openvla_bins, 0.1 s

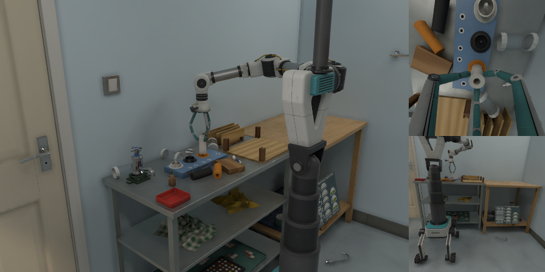R -9 12 1835, 1 95 31, -42 -27 86, 36, tips 0 -24 199, 21 12 199, -21 12 199. Base. Camera 1506, -1 -95 -30

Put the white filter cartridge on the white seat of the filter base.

128 124 127 128 128 128 28 128 132 127 123 125 126 133 125 126 128 128 128
